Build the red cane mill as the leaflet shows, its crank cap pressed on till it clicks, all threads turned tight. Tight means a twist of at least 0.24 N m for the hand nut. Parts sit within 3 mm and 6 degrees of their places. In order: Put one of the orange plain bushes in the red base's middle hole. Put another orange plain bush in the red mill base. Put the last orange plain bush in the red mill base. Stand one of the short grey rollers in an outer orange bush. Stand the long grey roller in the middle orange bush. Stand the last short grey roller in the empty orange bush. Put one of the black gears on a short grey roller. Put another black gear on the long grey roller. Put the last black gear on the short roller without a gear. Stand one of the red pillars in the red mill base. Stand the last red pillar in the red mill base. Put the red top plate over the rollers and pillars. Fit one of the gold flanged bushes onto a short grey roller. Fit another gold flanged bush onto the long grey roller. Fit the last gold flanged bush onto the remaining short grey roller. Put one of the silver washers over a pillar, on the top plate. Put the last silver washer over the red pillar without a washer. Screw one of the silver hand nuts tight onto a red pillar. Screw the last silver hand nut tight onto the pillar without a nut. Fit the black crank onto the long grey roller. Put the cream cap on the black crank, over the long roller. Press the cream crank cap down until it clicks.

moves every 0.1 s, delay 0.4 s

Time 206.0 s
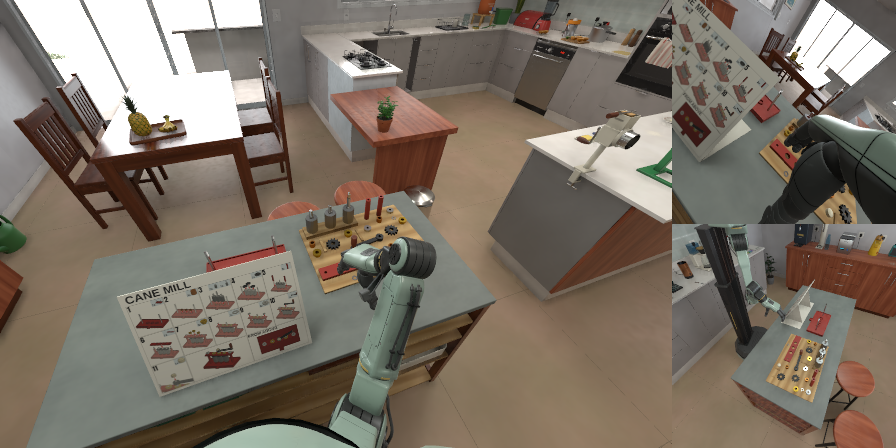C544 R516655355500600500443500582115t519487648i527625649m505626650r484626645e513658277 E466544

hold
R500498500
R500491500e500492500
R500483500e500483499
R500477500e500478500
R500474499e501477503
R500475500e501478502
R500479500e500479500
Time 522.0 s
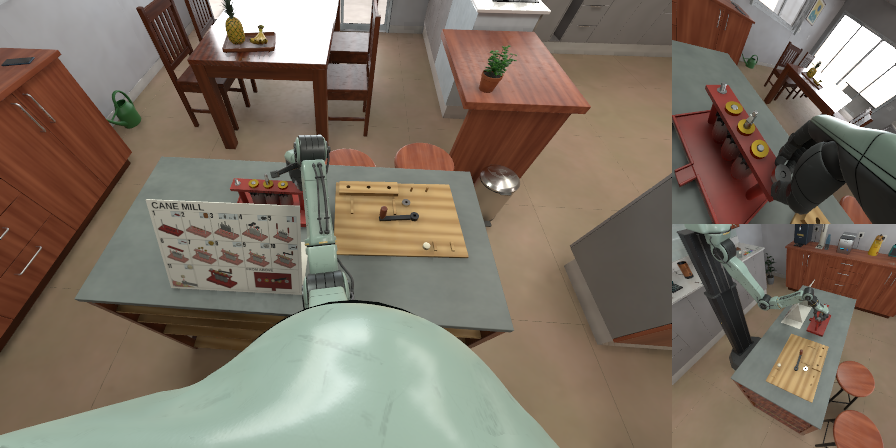C556 R470668408500600500466500594021t518535648i529575650m507575650r487551567e498644303 E511556

R499502502t499500500i499500500m499500500
R497502503t500500499i499501500m500501500
R494502505t500501499i499502500
R492502506t500501499m500502500
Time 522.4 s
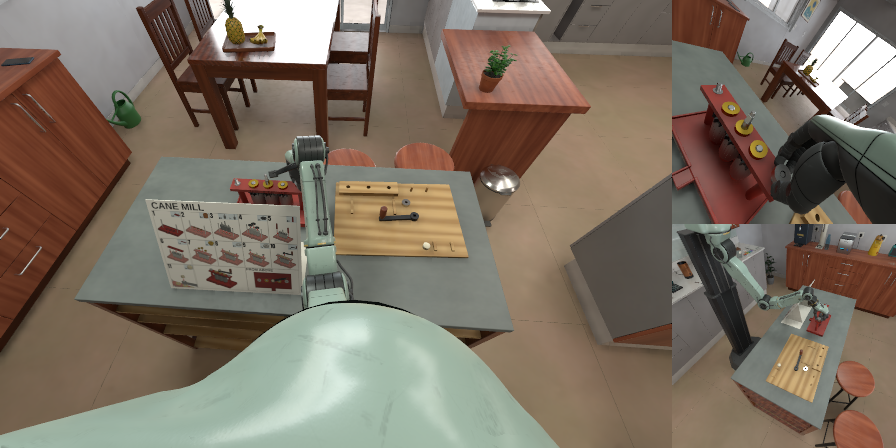C556 R470668408500600500466500594022t518534648i530575650m507575650r487551567e497644303 E511556

R492501506t501502500i500503500m500503500
R492501505500500500500t503502499i500506500m500506500r500499502
R491501505t504506499i501505500r500499506
R492501506t505509499m501503500r500497508
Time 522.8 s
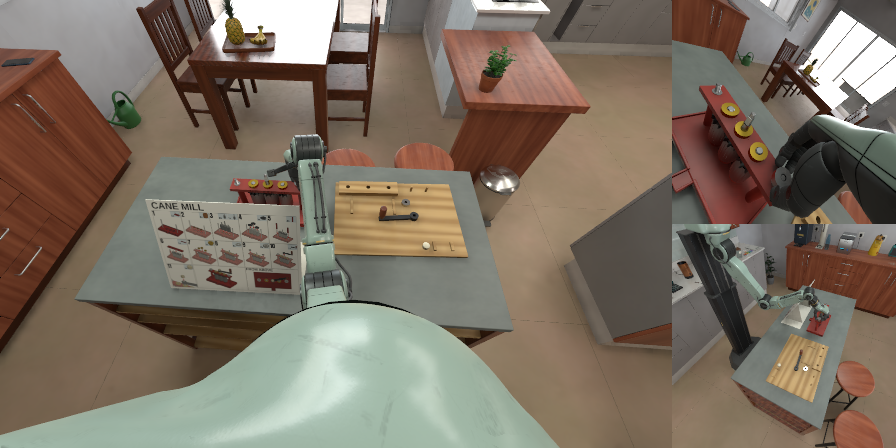C556 R468668410500600500466500594031t516526649i529577650m507577650r487551567e496643305 E511556

R494500506t504511499i501501500r500498508
R495500507t502513499r500499506
R497500508t500513499
R499500508t497512499r500500502
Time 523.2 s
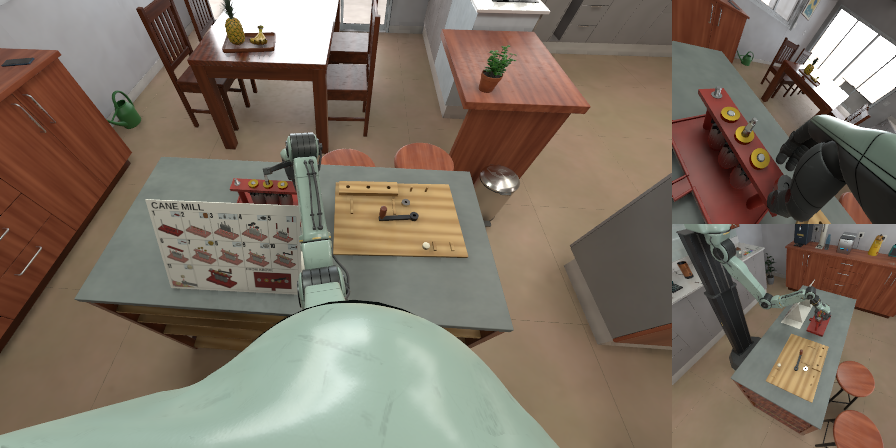C556 R465668411500600500466501594041t520522649i530582650m507582650r487549573e495642306 E511556

R500500508
R501501507t494504499
R503500507t493501499
R503500505t492499499
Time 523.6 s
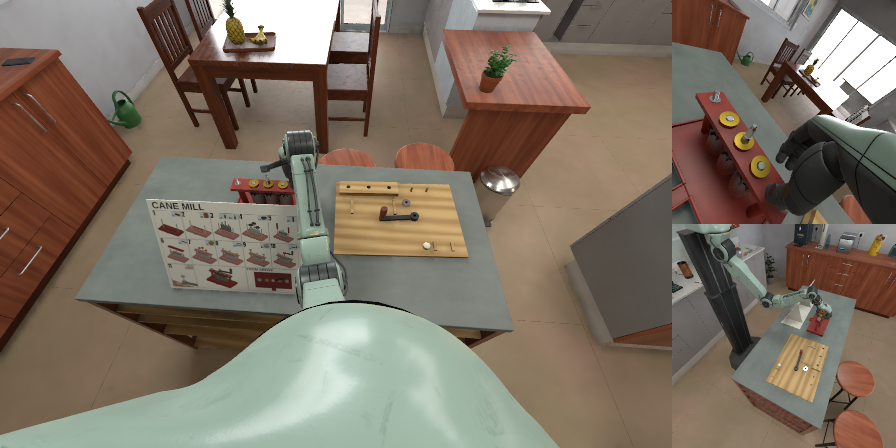C556 R464668413500600500466500594032t525531649i531582650m508583650r487548579e494641307 E511556

Rt492496500
Rt493493501
Rt493491501
Rt493490501
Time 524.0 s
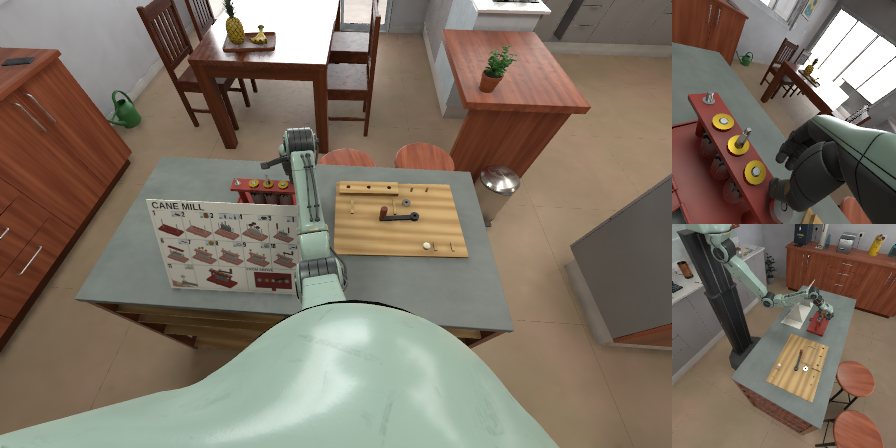C556 R464668416500600500466500594025t522538647i531582650m508583650r487548579e494639309 E511556

R504501501t493488501
R507501502t493487502
R509501502t492487502
R510501502t492486502
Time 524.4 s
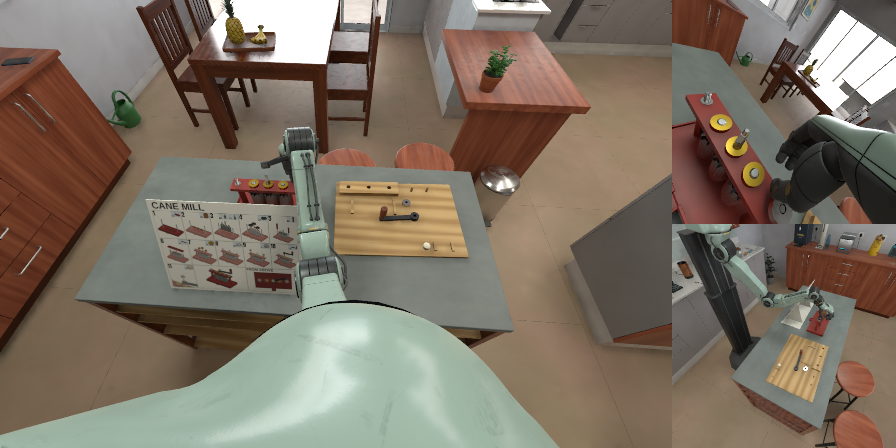C556 R464668416500600500466500594026t521538647i531582650m508583650r487548579e494639309 E511556

R511502501t491484501
R511502500t491483501
R511503497t492481501
R510503495t495480501
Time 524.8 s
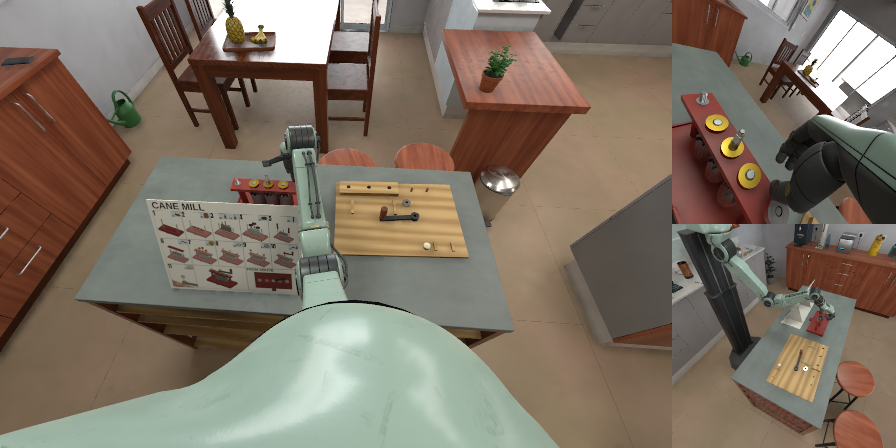C556 R465668418500600500467500594027t521536648i531582650m508583650r487548579e495637311 E511556

R507504494t499480502
R505503493t504484502
R502502493t507492502
R501501494t508498501
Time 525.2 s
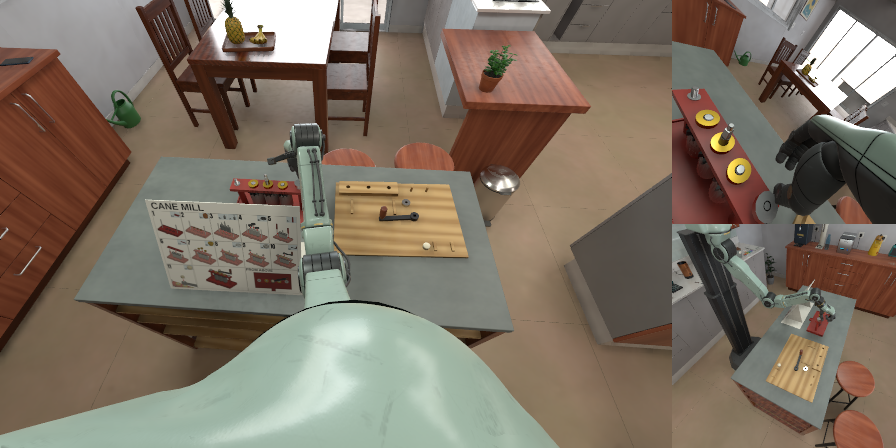C556 R469668419500600500466500594033t511530647i531582650m508583650r487548579e496637311 E511556

R501500494t508504501
R501500493t508507500
R501501493t508508500
R499500493t508508499
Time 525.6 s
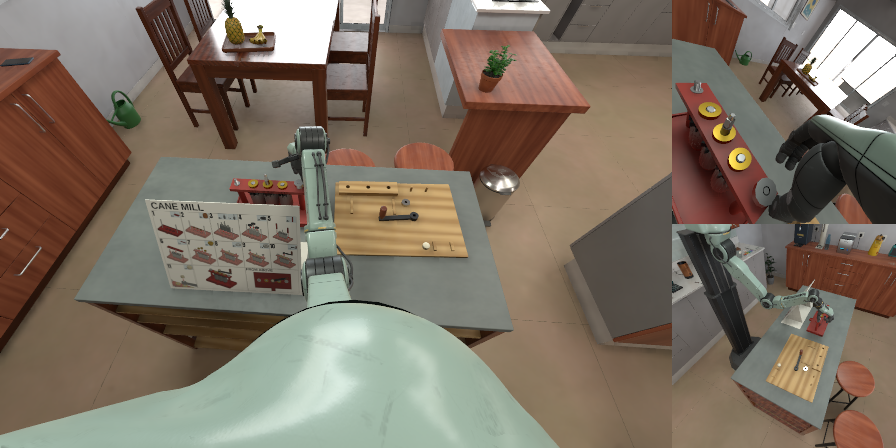C556 R471668417500600500466500594048t512515649i531582650m508583650r487548579e497639310 E511556

R497500493t507507499
R495500493t507507499
R494500493t507506500
R492500494t507506500
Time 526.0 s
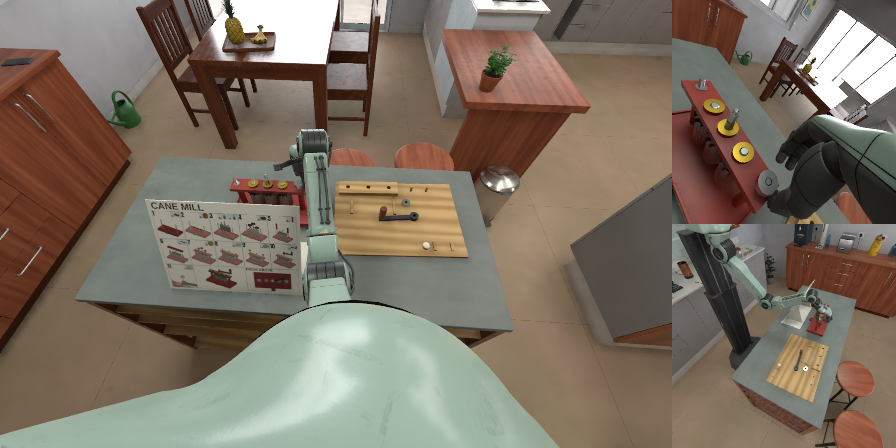C556 R472668415500600500466500594041t517523649i531582650m508583650r487548579e497640308 E511556

R491499495t507507500
R491500497t507508499
R491500499t506509499
R491500500t505510498
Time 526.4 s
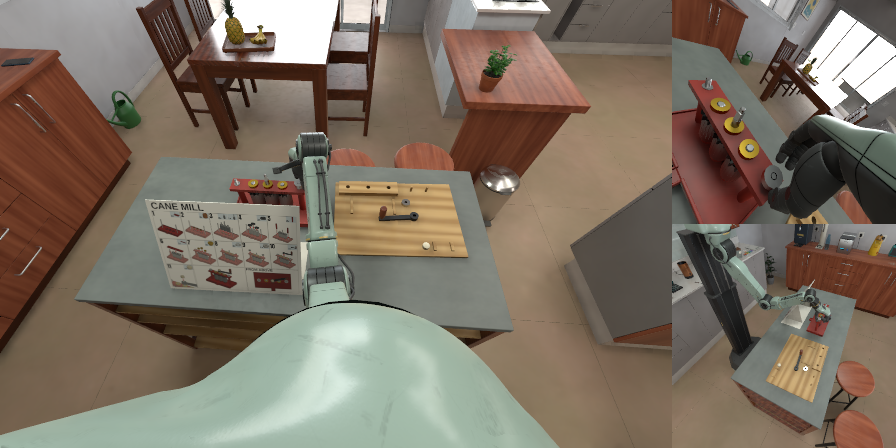C556 R472669412500600500466500594037t518526649i531582650m508583650r487548579e497642306 E511556

R491500501t503512498
R491500502
R492500503t499512498
R493500505t498511498
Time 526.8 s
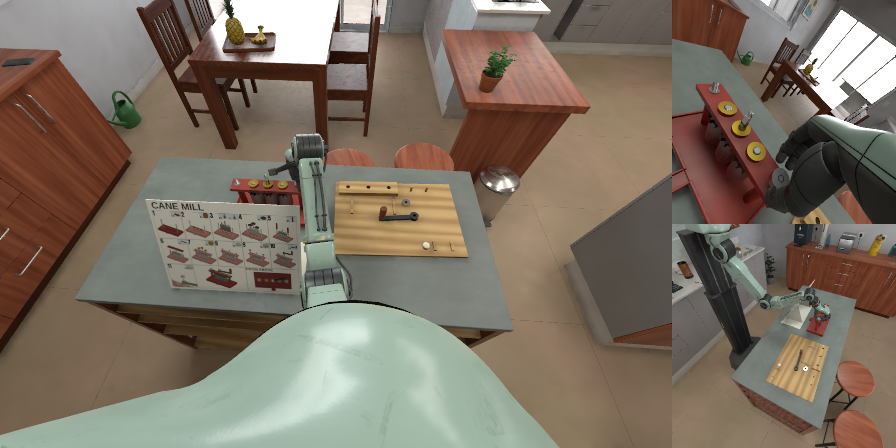C556 R469669410500600500466500594039t523525650i531582650m508583650r487548579e496643305 E511556

R495500506t496510498
R496499507t495508498
R497499507t494506498
R499500507t493504499
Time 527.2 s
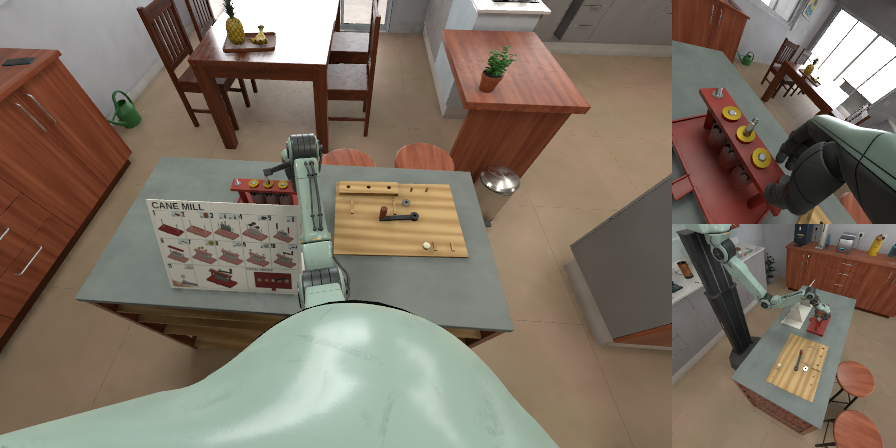C556 R465669411500600500466500594033t526531649i531582650m508583650r487548579e495642305 E511556

R500500507t493501500
R501500507t492500500
R503500508t491499500
R505500507t491497500
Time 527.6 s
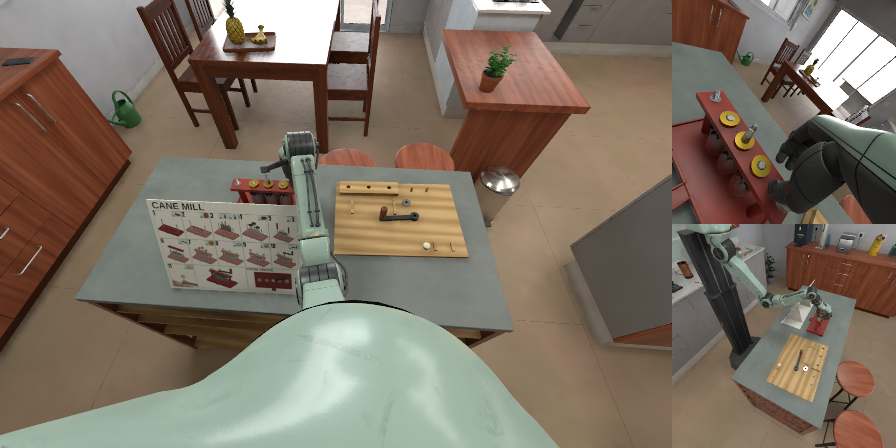C556 R464669413500600500466500594028t524536647i531582650m508583650r487548579e494641307 E511556

R506501506t491495500
R507501505t491493500
R509501503t491491501
R509502502t492488501
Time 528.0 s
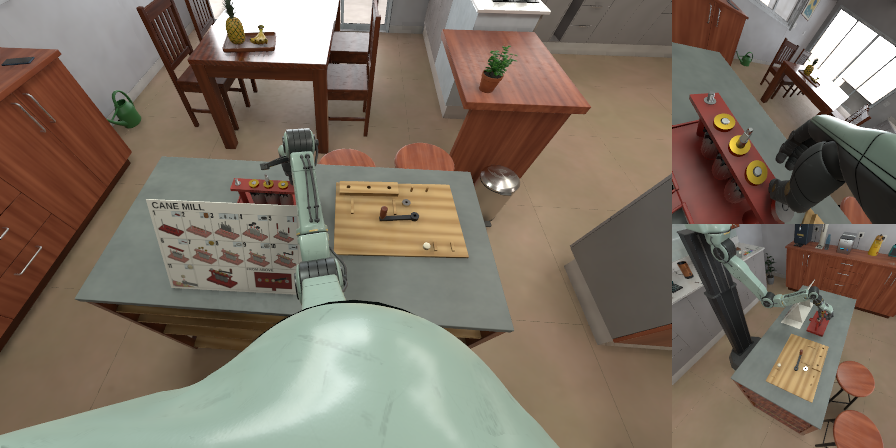C556 R464668416500600500466500594026t522537648i531582650m508583650r487548579e494639309 E511556

R509503501t493486502
R509503499t495484502
R508503497t498483503
R507503496t500482503
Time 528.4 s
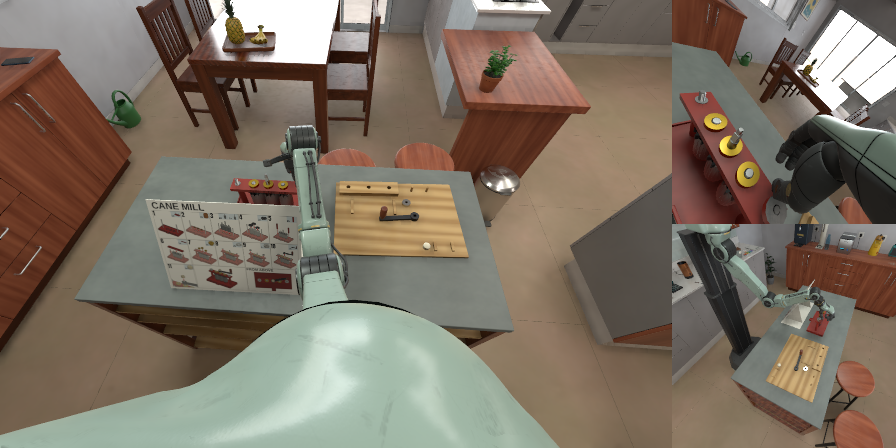C556 R466668418500600500466500594024t517539646i531582650m508583650r487548579e495637311 E511556

R506503494t503483503
R505502493t506485502
R503502493t508490501
R501502493t509496500
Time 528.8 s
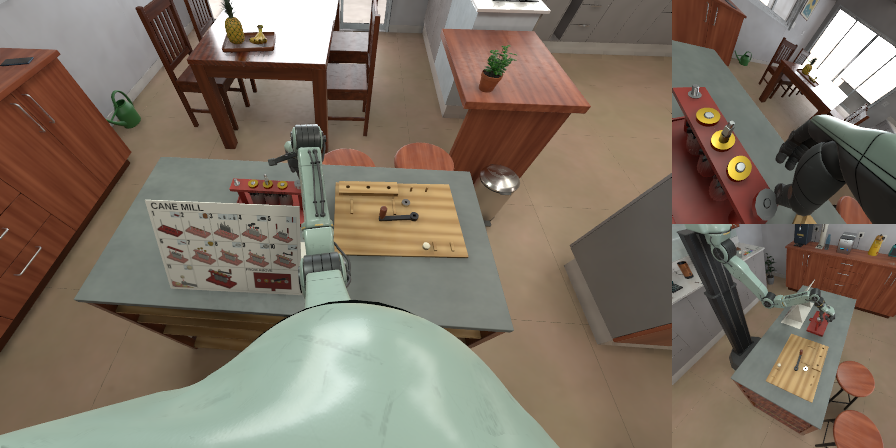C556 R469668419500600500466500594031t511532648i531582650m508583650r487548579e496637311 E511556

R500501495t509500500
Rt509503500
Rt508505500
Rt508506500
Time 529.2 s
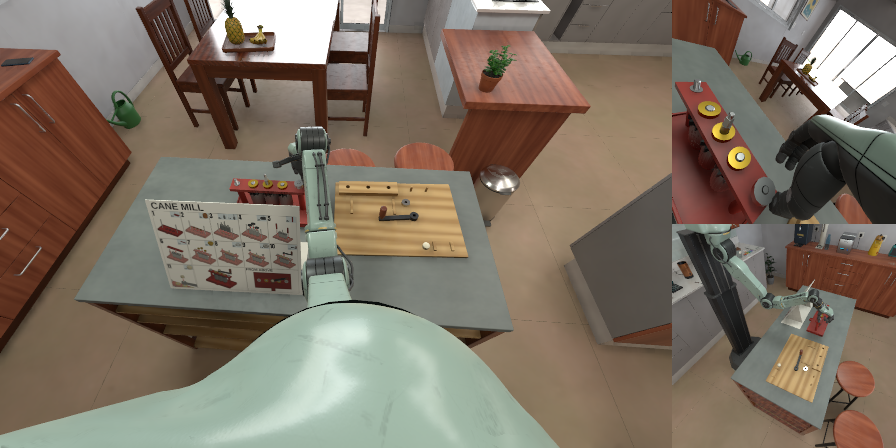C556 R471669417500600500466500594044t514519649i531582650m508583650r487548579e497639309 E511556

Rt508508500
R497500497t509509500
R497500495t509510500
R497500494t509510499
R496500493
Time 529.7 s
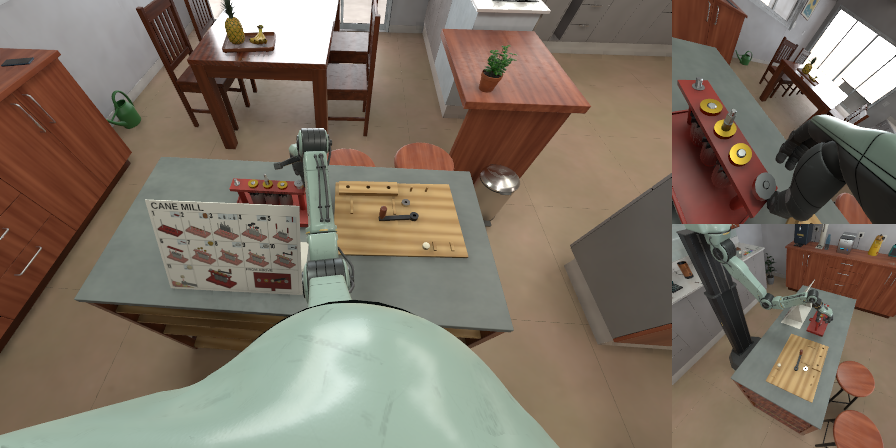C556 R472669416500600500466500594042t517521649i531582650m508583650r487548579e497639309 E511556

R494500492t509507499
R492500492
R491500493
R490500495t510506499
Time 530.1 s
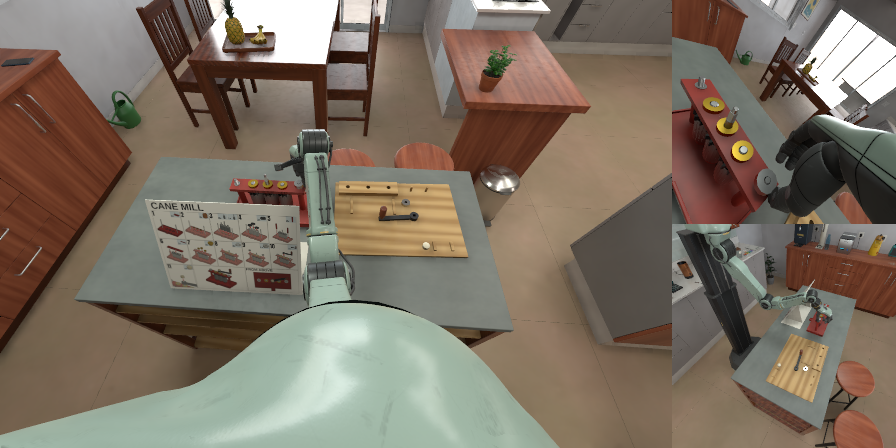C556 R472669415500600500466500594035t518529649i531582650m508583650r487548579e497641307 E511556

R489500496
R488500497
R489500499t507510498
R491500501t503511498
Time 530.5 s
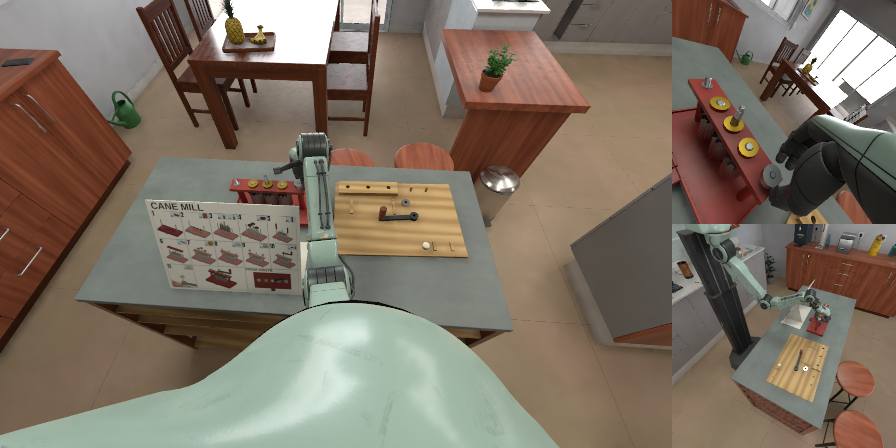C556 R472669412500600500466500594035t519528649i531582650m508583650r487548579e497642305 E511556

R492500502t500511498
R493500503t498510498
R493500504t496509499
R494499505t494508499
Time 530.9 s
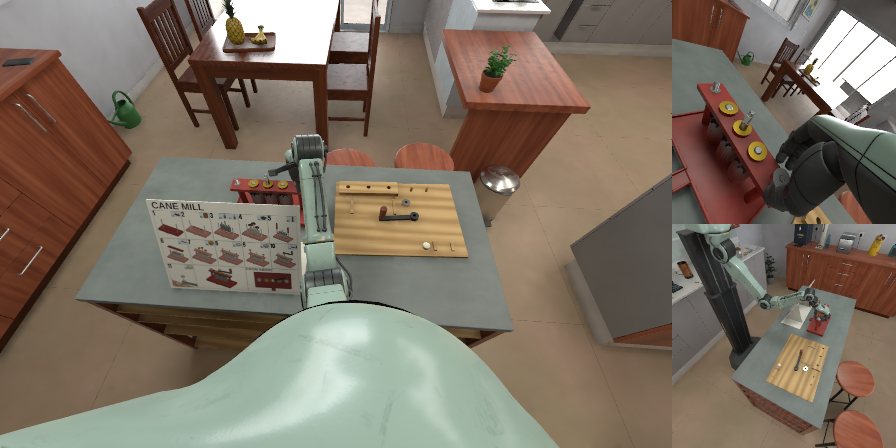C556 R469669410500600500466500594036t527527649i531582650m508583650r487548579e496643305 E511556

R495499506t493507499
R496500507t493505499
R498500507t493504499
R500499507t492503499
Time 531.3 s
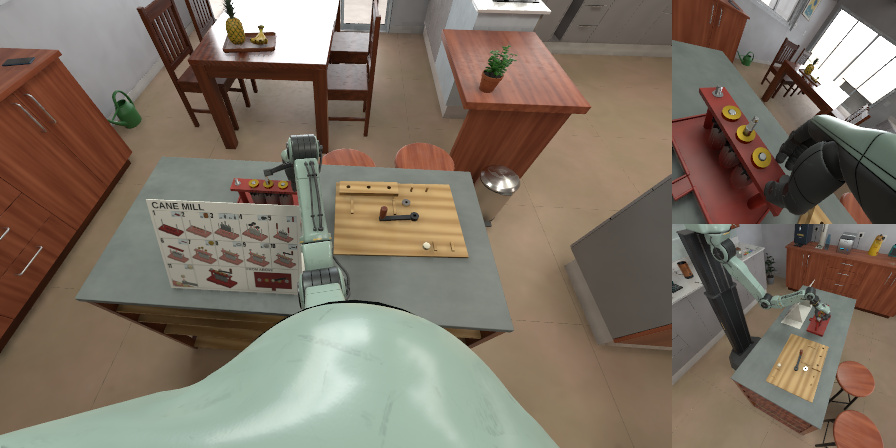C556 R465669411500600500466500594032t526532649i531582650m508583650r487548579e495642306 E511556

R501500507t492499499
R502500507t491498499
R504500507t491497500
R506500507t491496500
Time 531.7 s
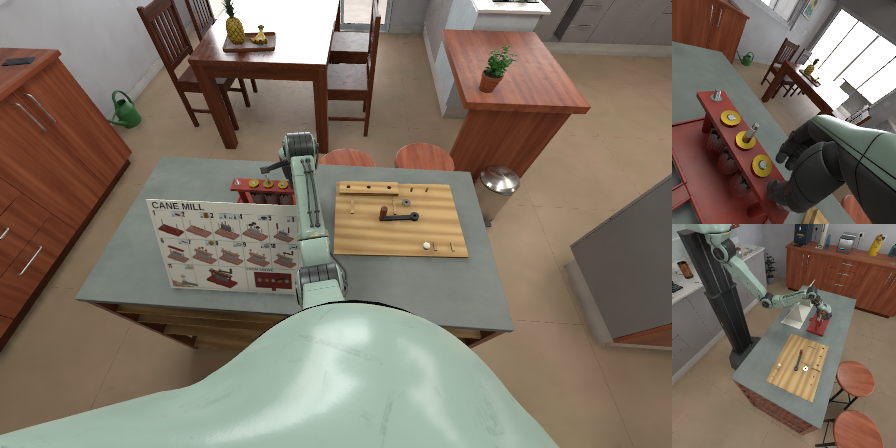C556 R464669413500600500466500594028t524536648i531582650m508583650r487548579e494640307 E511556

R507501506t490494500
R508501504t490492501
R509502503t491490501
R510502502t492487502
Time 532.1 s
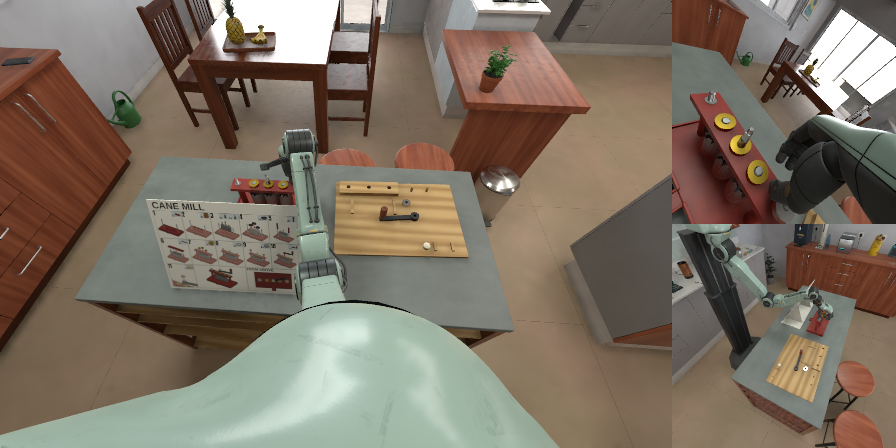C556 R464669416500600500466500594027t522536647i531582650m508583650r487548579e494639309 E511556

R510503500t494485502
R509503498t496484502
R507503496t499483502
R506503495t502484502
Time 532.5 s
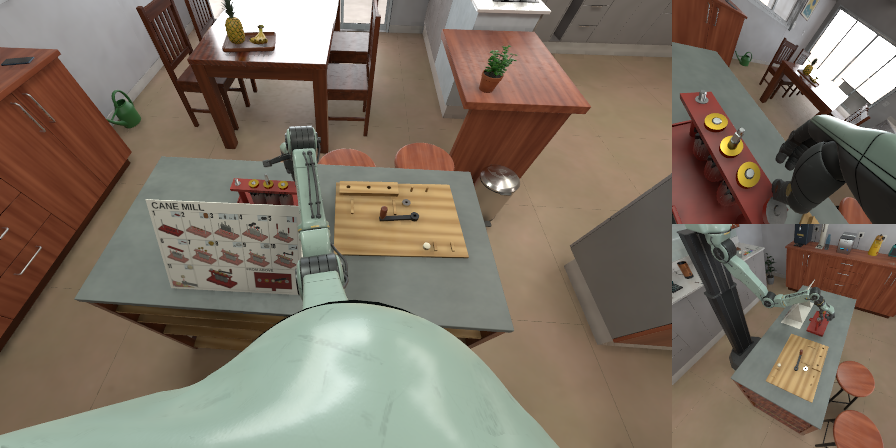C556 R466668418500600500467500594025t517539647i531582650m508583650r487548579e495637311 E511556

R505503494t505485502
R503502493t508489502
R502501493t509494502
R501501493t510498501
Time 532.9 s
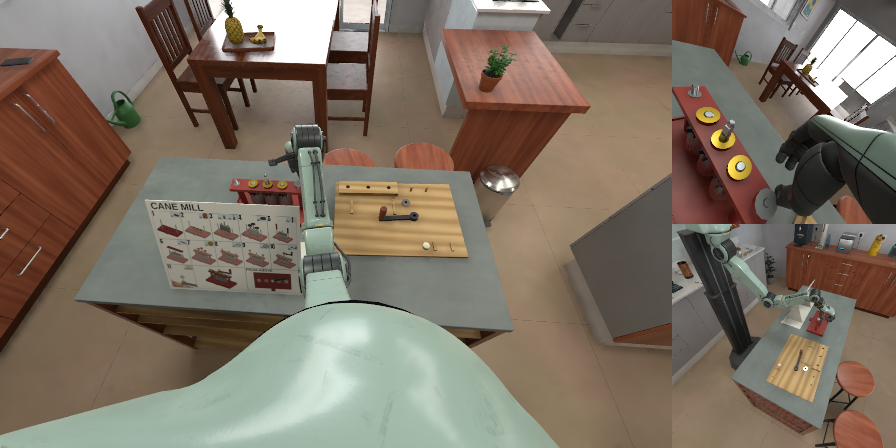C556 R469669419500600500466500594032t510531647i531582650m508583650r487548579e496638311 E511556

R500501493t510501501
R500501493t509504500
R499500493t508505500
R497500493t508506500
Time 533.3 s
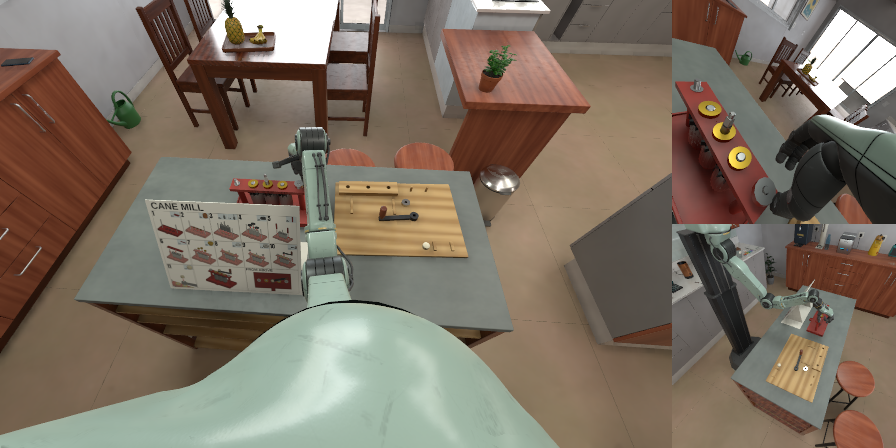C556 R471669417500600500466500594044t514520649i531582650m508583650r487548579e497639309 E511556

R495500493t507507500
R494500493t507508499
R492500494t506508499
R491500495t506508499
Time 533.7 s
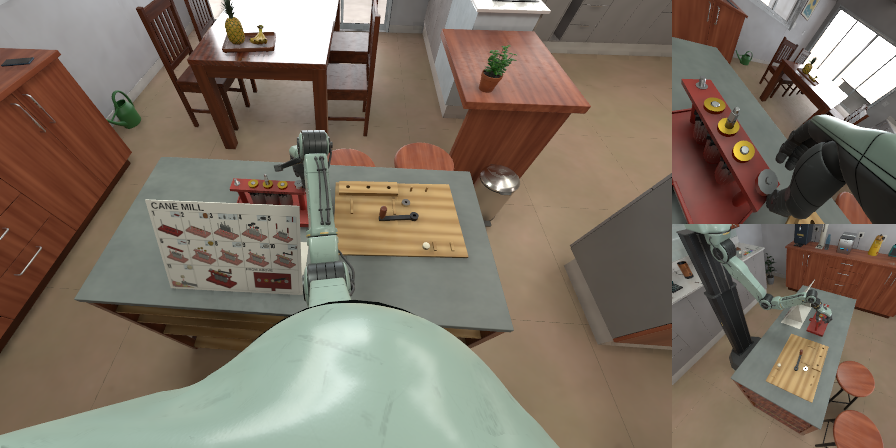C556 R472669414500600500466500594041t519522650i531582650m508583650r487548579e498641307 E511556

R491500496t506509499
R491500498t505510498
R491500500t504511498
R492500501t502512498
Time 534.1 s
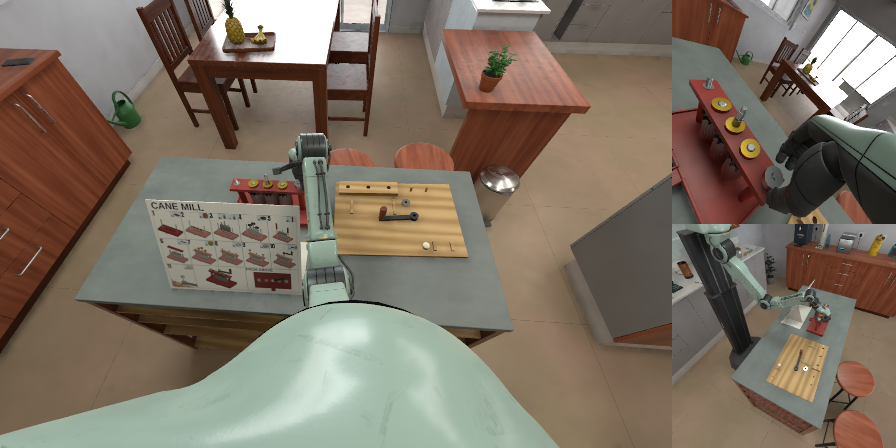C556 R471669412500600500466500594039t520524650i531582650m508583650r487548579e497642305 E511556

R494500502t500512498
Rt499512498
R498499502t498512498
Rt497512497
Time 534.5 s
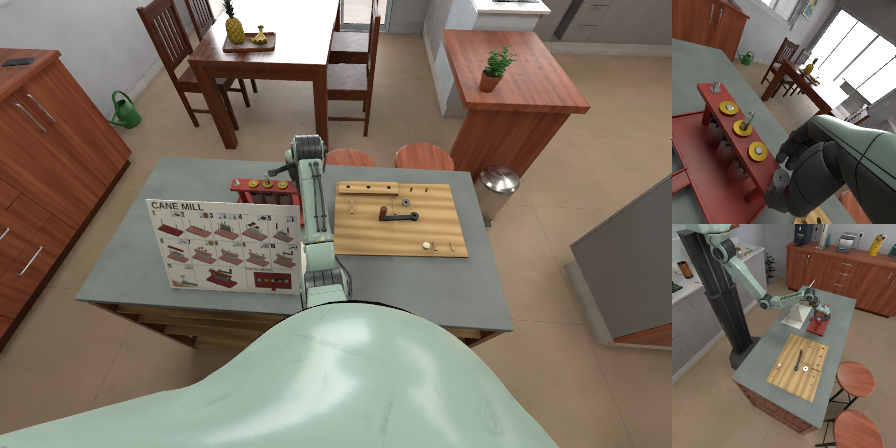C556 R468669410500600500466500594038t524526649i531582650m508583650r487548579e496643305 E511556

Rt496512497
R498499503t496512497
R496499504t495512497
R494499506t495513497
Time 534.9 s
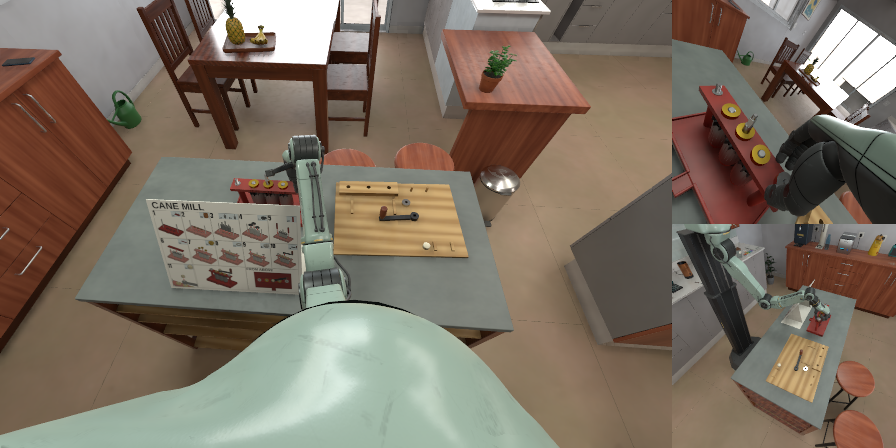C556 R467669410500600500466500594036t524527649i531582650m508583650r487548579e496643305 E511556

R494499507
R495499508
R497499509t494513497
R499499509
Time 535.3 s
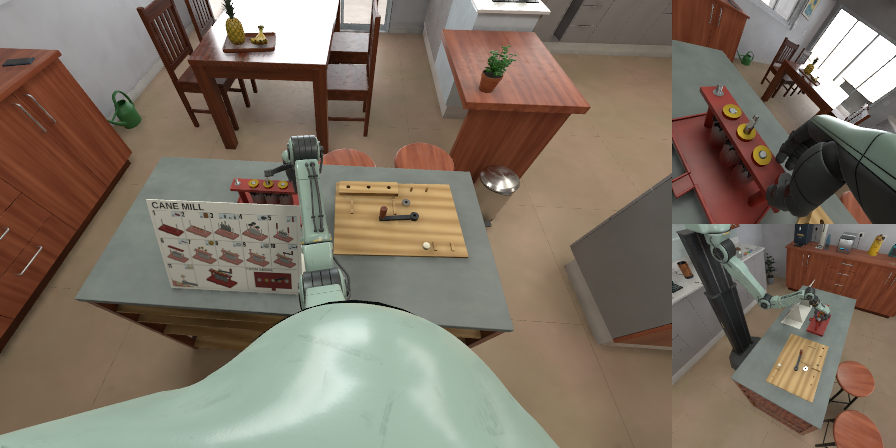C556 R466669410500600500466500594036t522528649i531582650m508583650r487548579e495643305 E511556

R501499509t492506499
R502500508t492501500
R503500507t492498500
R504500506t492494501
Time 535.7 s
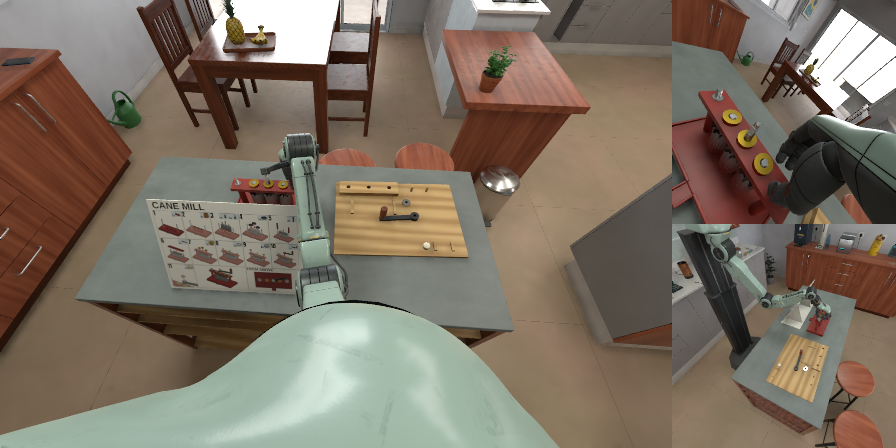C556 R464669413500600500466500594026t522538647i531582650m508583650r487548579e494641307 E511556

R505500505t494491501
R506501505t495489502
R507501504t495487502
R508501502t496486502
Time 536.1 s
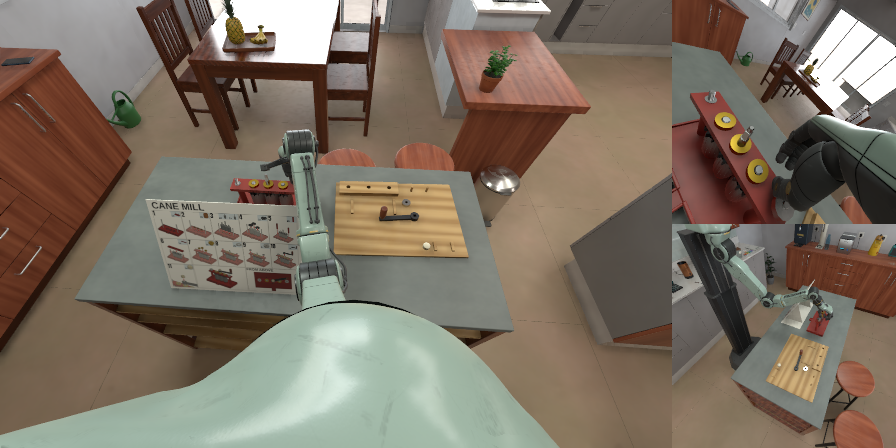C556 R464669416500600500466500594022t519542646i531582650m508583650r487548579e494639309 E511556

R508502501t496485502
R509502499t497483502
R509502498t497482502
R508503496t498481502
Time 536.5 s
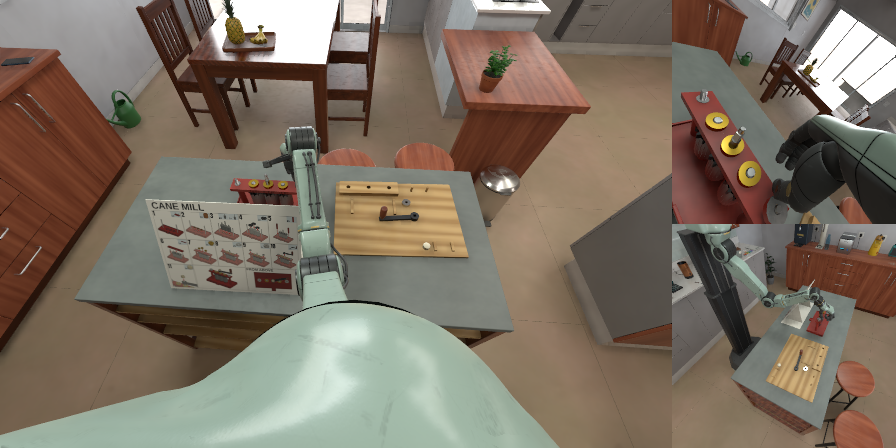C556 R465669418500600500466500594025t518539647i531582650m508583650r487548579e495638311 E511556

R507503494t500481502
R506503493t503482502
R504503492t506485502
R502502493t508491502
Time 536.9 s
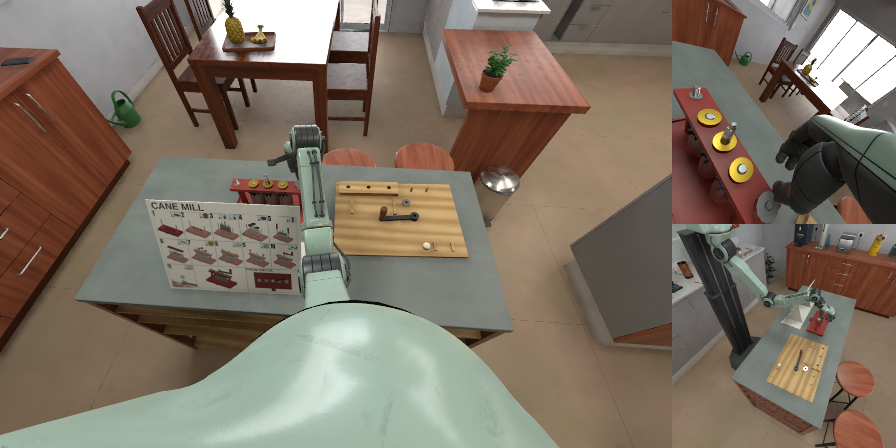C556 R468668419500600500466500594028t515535647i531582650m508583650r487548579e496637311 E511556

R501501493t508497501
R500500493t508502501
R499500493t506506500
R498500493t505509500
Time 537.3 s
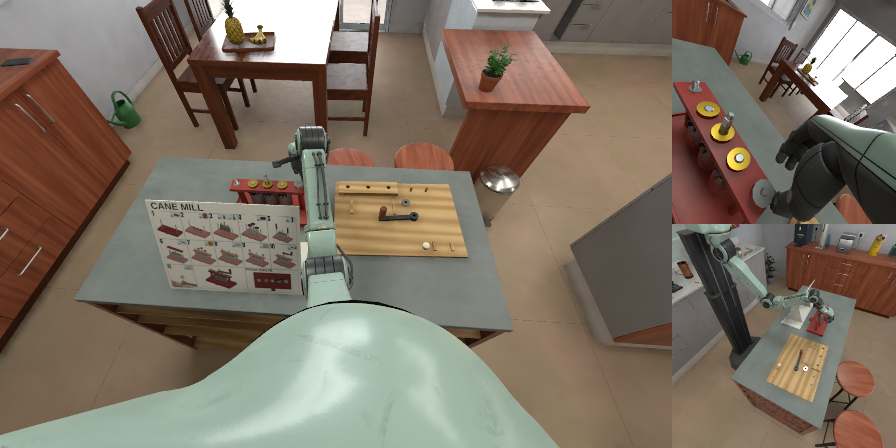C556 R471669417500600500466500594045t514519649i531582650m508583650r487548579e497639309 E511556

R497500493t505509499
R496500493t504509499
R494500494t504509499
R493500495t504509499
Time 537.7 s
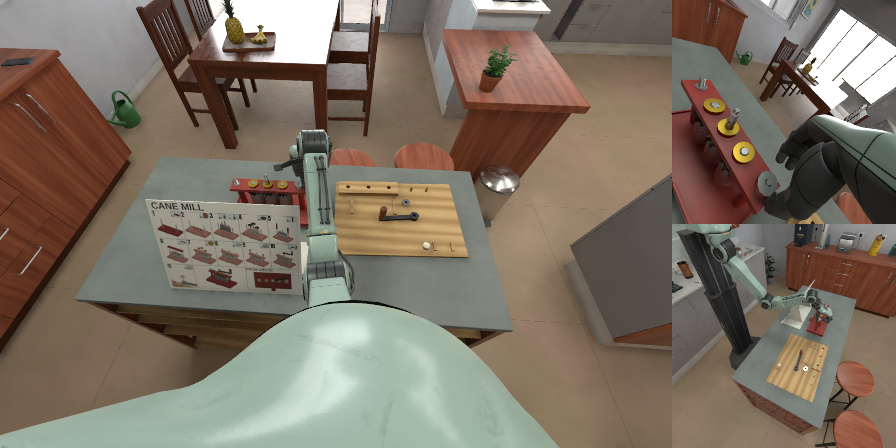C556 R472669415500600500466500594044t519519650i531582650m508583650r487548579e498641307 E511556

R492500496t505509499
R491500497t505510499
R491500498t505511499
R491500500
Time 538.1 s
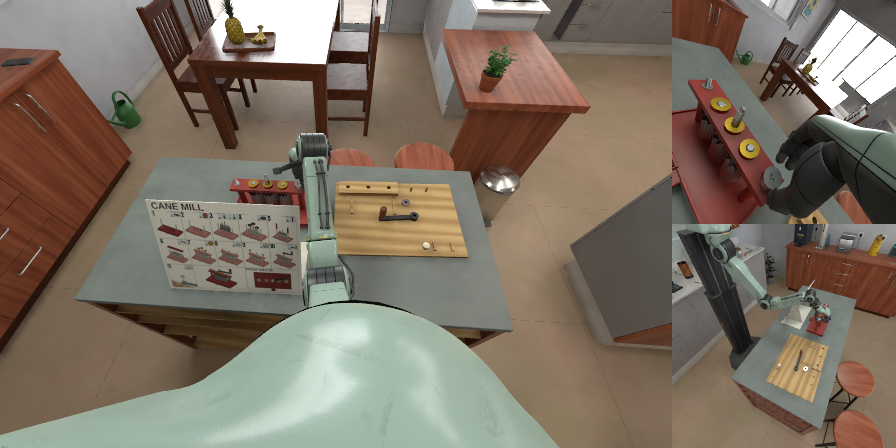C556 R471669412500600500466500594039t519524649i531582650m508583650r487548579e497642306 E511556

R491500501t505512498
R491499503t504513498
R492499504t502513497
R493500505t500514497
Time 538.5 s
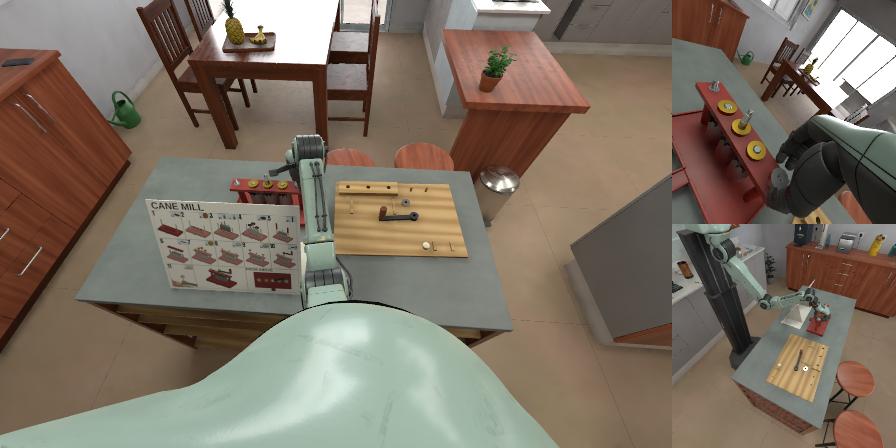C556 R469669410500600500466500594038t519525649i531582650m508583650r487548579e496643305 E511556

R493500507t499514497
R495499507t497511498
R495499506t495508498
R493500504t495501500
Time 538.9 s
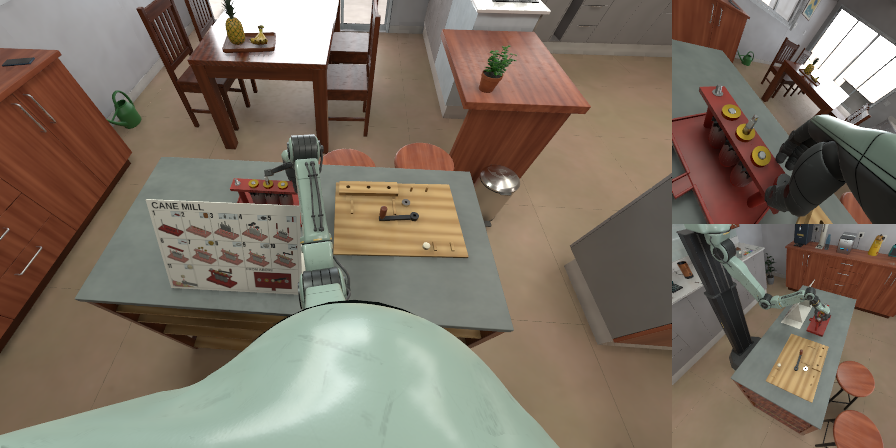C556 R466669411500600500466500594035t524528649i531582650m508583650r487548579e495642305 E511556

R490500502t495498500
R495500494t497495501
R506500483t499492502
R518500484t500493502
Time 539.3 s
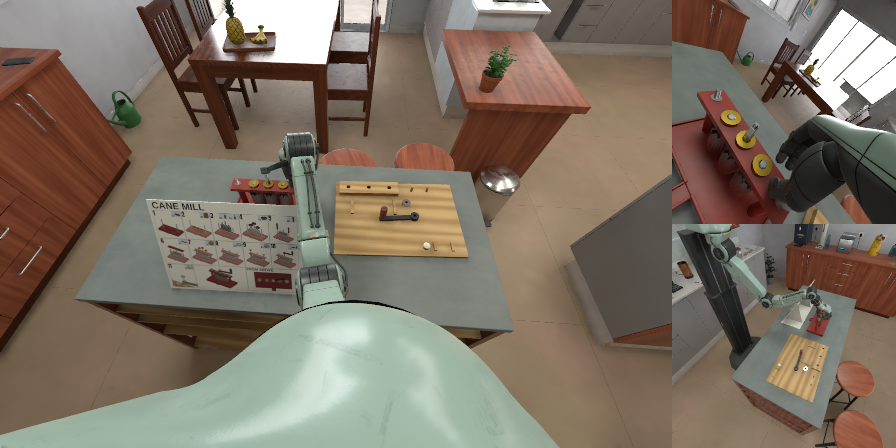C556 R464669412500600500466500594024t524539647i531582650m508583650r487548579e494641306 E511556

R525499493
R520500499
R509501501t500499500
hold
